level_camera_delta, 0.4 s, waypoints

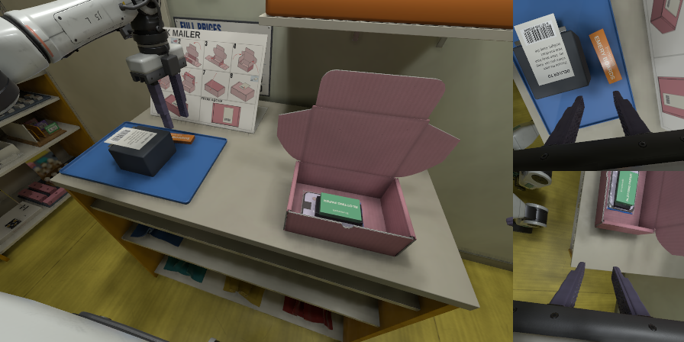R 373 268 128, -9 95 29, 27 -26 93, 50. L -222 301 507, 1 100 -1, 41 1 91, 54. Base. Head 16 45. Camera 1218, 0 71 71, 100 0 0

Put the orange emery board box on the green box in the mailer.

R500500500 L449501556501472501500 B500500500 E499500
